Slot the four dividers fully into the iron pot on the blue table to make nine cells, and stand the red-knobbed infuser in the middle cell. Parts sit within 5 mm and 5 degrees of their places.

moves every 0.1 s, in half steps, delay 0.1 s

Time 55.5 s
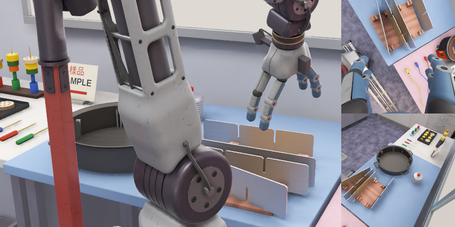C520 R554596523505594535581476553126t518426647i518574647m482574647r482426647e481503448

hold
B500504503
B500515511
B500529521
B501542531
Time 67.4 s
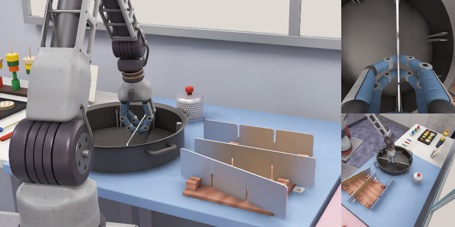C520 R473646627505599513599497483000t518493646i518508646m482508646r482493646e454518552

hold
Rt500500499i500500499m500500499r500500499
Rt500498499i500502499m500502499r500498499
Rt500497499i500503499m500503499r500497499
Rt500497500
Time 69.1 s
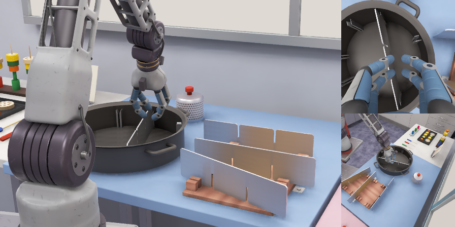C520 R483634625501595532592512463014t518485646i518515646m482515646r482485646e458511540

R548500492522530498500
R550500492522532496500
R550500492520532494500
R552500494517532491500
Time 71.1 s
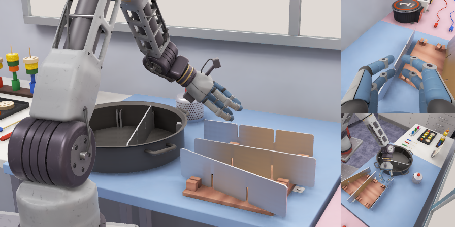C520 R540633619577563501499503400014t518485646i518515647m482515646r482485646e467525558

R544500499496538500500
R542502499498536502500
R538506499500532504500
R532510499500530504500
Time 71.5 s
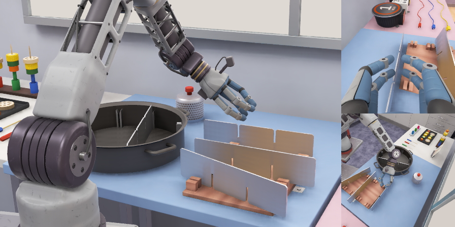C520 R549634618574564478471501404014t518485646i518515647m482515646r482485646e473533565

R524518500500522504500
R514522501500512502500
R506516500
R502508500
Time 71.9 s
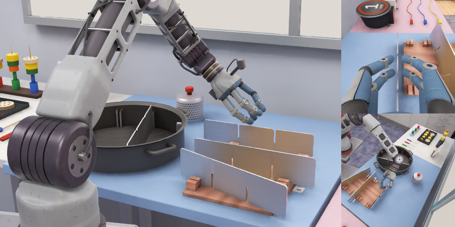C520 R554637618567566466456500410014t518485646i518515647m482515646r482485646e478541570

R500502500500500500500
hold
hold
hold
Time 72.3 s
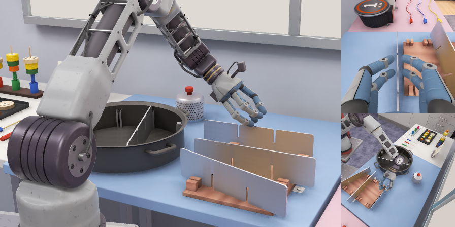C520 R554638618567566466455499411014t518485646i518515647m482515646r482485646e478542570

R498516502
R498534504
R498546504
R500546500t500501500i500498500m500499500r500501500
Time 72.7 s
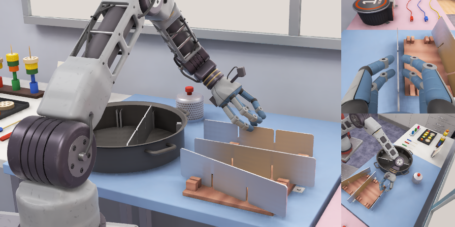C520 R554643618567566466455499411014t518485646i518515647m482515646r482485646e479544571

R500540500t500505500i500495500m500495500r500504500
R500530500
R498516500t500505500i500495500m500495500r500504500
Rt500505500i500495500m500495500r500504500
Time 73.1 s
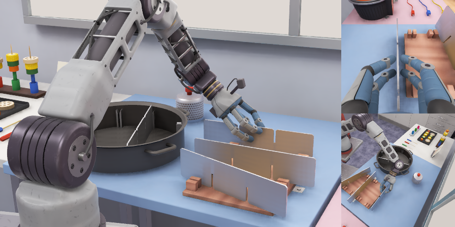C520 R554651618567566466455500411006t518489646i518511647m482512646r482488646e480548574

R500500500t500504500i500495500m500495500r500504500
Rt500505500i500495500m500495500r500504500
Rt500499500i500500499m500499500r500504501
Rt500509495i500486493m500487493r500512494
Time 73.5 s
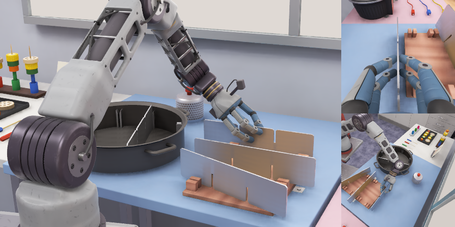C520 R554651618567566466455500411000t518492647i518509648m482508647r482491647e480548575

R500498500t500518490i500473484m500474485r500525485
R500480500t500526484i500464476m500465476r500534476
R500458500t500524485r500532478
R498432500i500466477
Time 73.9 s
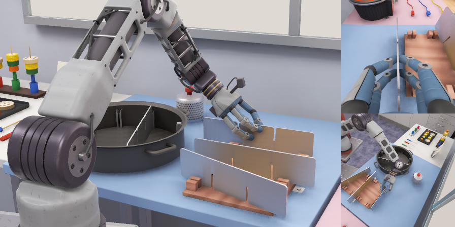C520 R554648618567566466455499411000t518494646i518507646m482506646r482493646e480548574

R492416501500498500500m500467478
R476408502500490500500t500523486
R460412503500480500500
R444426504500472500500
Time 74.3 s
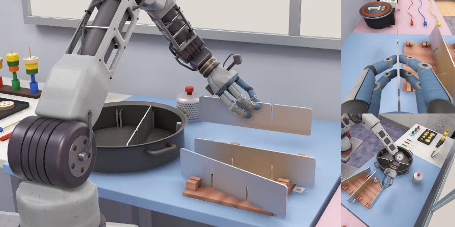C520 R551631619569566470460500408000t518494646i518507646m482506646r482493646e476538568

R434444507500468500500
R428464508500464500500
R426476506500464500500
R426486506500464502500
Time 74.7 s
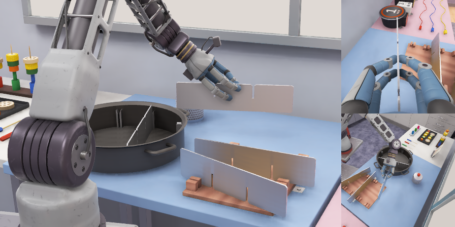C520 R536620621574566488484500401000t518494646i518507646m482506646r482493646e465524557

R426492508500464502500
R426496508500464500500
R426500508500462500500
R426500506500462500500
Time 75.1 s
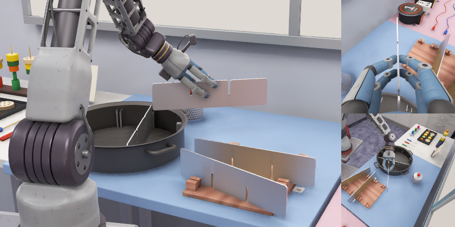C520 R520618623575566509512500401000t518494646i518507646m482506646r482493646e456516549

R428500506498464500500
R428500508498464502500
R428500508500462502500
R426500508500462500500
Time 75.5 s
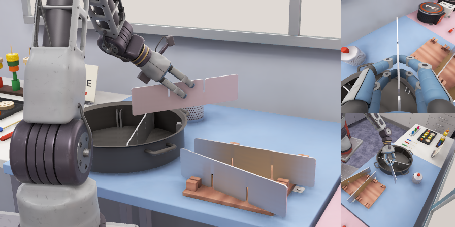C520 R504618625569566529539499408000t518494646i518507646m482506646r482493645e450511541

R428500508500462500500
R428500508500462502500
R428500508500464502500
R428500508500464500500
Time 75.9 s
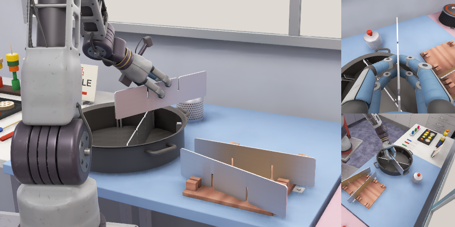C520 R490619627560566545561499421000t518494646i518507646m482506646r482493645e445508534

R428500508500462500500
R430500507500462500500
R433502509500464500500
R434502507500466500500
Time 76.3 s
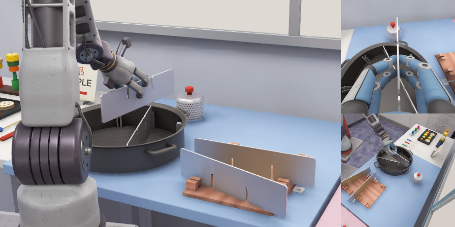C520 R472619629543566561582499443000t518494646i518507646m482506646r482493645e443506529

R434506507500466500500
R436508507500466502500
R440510509500468502500
R444516508500470500500
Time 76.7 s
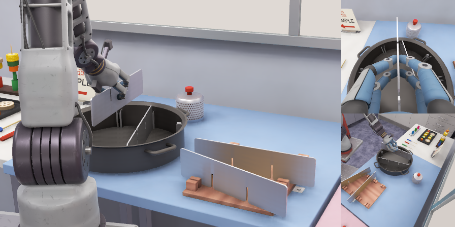C520 R457620631526567570594499465000t518494646i518507646m482506646r482493645e441505528

R450524508500472500500
R466530505500482500500
R482528501500490500500
R494520500
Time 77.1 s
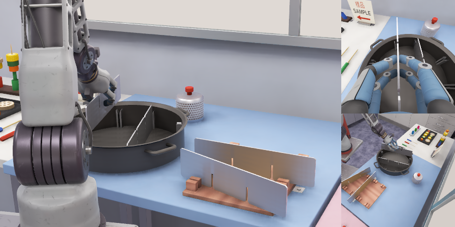C520 R448626633515567573598499481000t518494646i518507646m482506646r482493645e440506532

R500508500
hold
hold
R498514500502500498500
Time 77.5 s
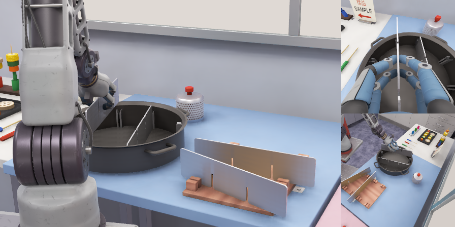C520 R448628633514567573598499482000t518494646i518507646m482506646r482493645e440507534

R498528502
R498540502502500498500
R500542500
R500552500
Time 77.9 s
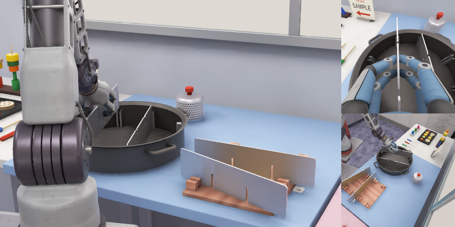C520 R447634633515566574598498482000t518494646i518507646m482506646r482493645e440510539

R500558500
R500554500
R500544500
R500534500
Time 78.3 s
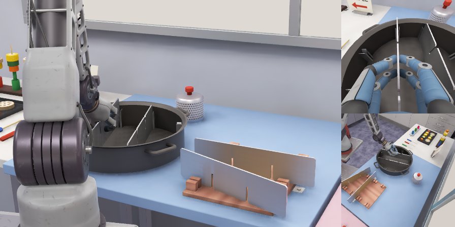C520 R447646633515565574598498482000t518494646i518507646m482506646r482493645e439516551

R500526500
R500512498
hold
hold
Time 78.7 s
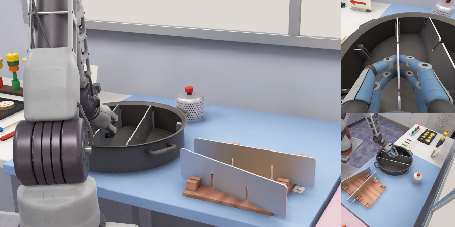C520 R447650633515565574598498482000t519494646i518507646m482506646r482493645e439519556

hold
Rt500519490i500472483m500472483r500527483
Rt500507497i500488495m500489495r500511495
Rt500499500i500500501m500500501r500500501
R500504500i500501500m500501500r500499500
Rt500500499
Rt500500499i500500499m500500499r500500499
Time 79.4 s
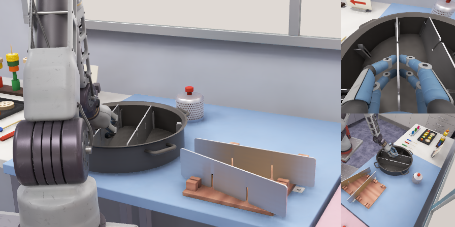C520 R447650633515565574598498482001t519492646i518508647m482508647r482491647e439519556

Rt500498499i500502499m500502499r500498499
Rt500498500
R500498500
R500482500t500496500i500505500m500505500r500496500
R500460500t500496501m500505501r500496501
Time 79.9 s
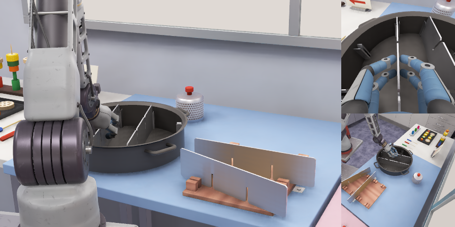C520 R447650633515565574598498482005t519490646i518511646m482510646r482489645e439520556

R504436496500502500500t500496501i500504501r500496501
R511422493500508500500
R532436479498518500500
R554462468498530500500t500499500m500501500
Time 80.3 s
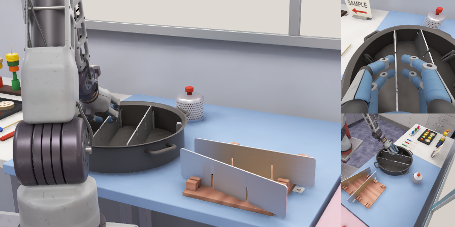C520 R449636632518565574598498478014t519485646i518515647m482515646r482485646e439512544

R567484461500536500500
R569492460500538500500
R569498458498538500500
R569498458500538500500
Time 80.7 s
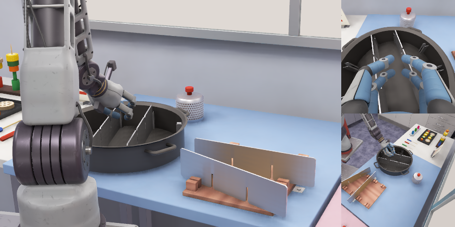C520 R464632623536566566589498454015t519485646i518515647m482515646r482485646e441508536

R571500460500540500500
R571498460498540500500
R569498460498538500500
R569498460500538500500
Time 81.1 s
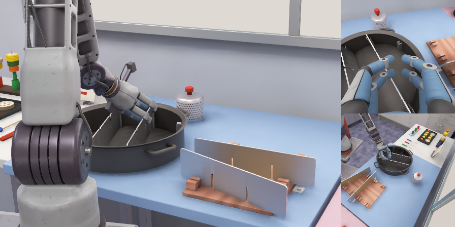C520 R478632615551567555574498433015t519485646i518515647m482515646r482485646e443508535

R569498460500538500500
R569498460500538500500
R571500460500540500500
R571500460500540500500
